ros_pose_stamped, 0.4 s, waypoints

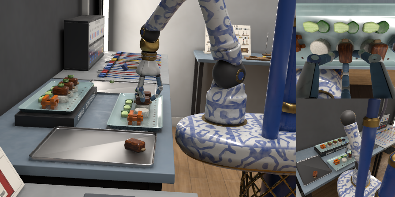R 341 -143 61, 0 1 -100, -50 -87 -1, 34, tips 0 -27 146, 24 13 146, -17 10 144. Base. Camera 305 1345 450, 2 -97 -26, -100 -3 5
pose: {position: {x: 0.3408, y: -0.1425, z: 0.0612}, orientation: {x: -0.966, y: 0.260, z: 0.000, w: 0.006}}
gripper: {position: 0.0341}
thumb: {thumb_x: 0.0000, thumb_y: -0.0275, thumb_z: 0.1460}
index: {index_x: 0.0241, index_y: 0.0130, index_z: 0.1462}
middle: {middle_x: -0.0174, middle_y: 0.0104, middle_z: 0.1444}
base: {forward: 0.0000, left: 0.0000, turn_left: 0.000}

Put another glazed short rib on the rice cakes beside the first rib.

pose: {position: {x: 0.3407, y: -0.1425, z: 0.0610}, orientation: {x: -0.966, y: 0.260, z: 0.000, w: 0.006}}
gripper: {position: 0.0388}
thumb: {thumb_x: 0.0000, thumb_y: -0.0305, thumb_z: 0.1460}
index: {index_x: 0.0257, index_y: 0.0134, index_z: 0.1464}
middle: {middle_x: -0.0200, middle_y: 0.0115, middle_z: 0.1445}
base: {forward: 0.0000, left: 0.0003, turn_left: 0.000}
